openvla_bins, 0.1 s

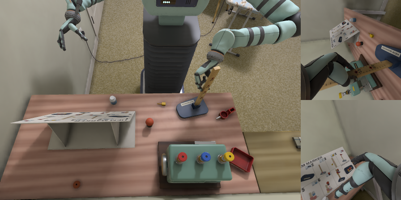R -331 -250 709, 51 86 3, -81 49 -34, 81, tips 13 -10 103, 18 89 104, 3 90 105. L 226 -50 681, 19 94 29, 96 -24 16, 7, tips 8 -25 103, 13 -52 105, 6 -38 53. Base. Camera 757, 1 -46 -89

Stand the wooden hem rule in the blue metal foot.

128 128 128 128 128 128 255 128 128 128 128 128 128 128 128 128 128 128 128 128 128 128 0 128 128 128 128 128 128 128 128 128 128 128 128
